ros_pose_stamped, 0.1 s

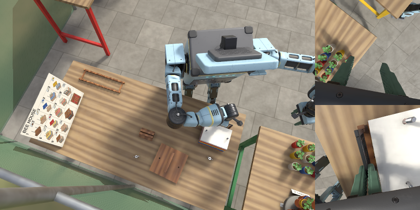R 342 34 163, 0 -1 -100, 91 -41 0, 5. L 396 400 324, 1 0 -100, -100 -1 -1, 54. Base. Camera 691 -351 1540, -34 -1 -94, 6 100 -3
right_pose: {position: {x: 0.3425, y: 0.0338, z: 0.1631}, orientation: {x: 0.841, y: 0.541, z: -0.002, w: 0.002}}
right_gripper: {position: 0.0051}
left_pose: {position: {x: 0.3955, y: 0.4004, z: 0.3239}, orientation: {x: -0.710, y: 0.704, z: -0.004, w: 0.003}}
left_gripper: {position: 0.0537}
base: {forward: 0.0000, left: 0.0000, turn_left: 0.000}

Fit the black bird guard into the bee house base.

right_pose: {position: {x: 0.3425, y: 0.0338, z: 0.1581}, orientation: {x: 0.841, y: 0.541, z: -0.001, w: 0.002}}
right_gripper: {position: 0.0002}
left_pose: {position: {x: 0.3955, y: 0.4004, z: 0.3240}, orientation: {x: -0.710, y: 0.704, z: -0.004, w: 0.003}}
base: {forward: 0.0002, left: -0.0002, turn_left: 0.000}
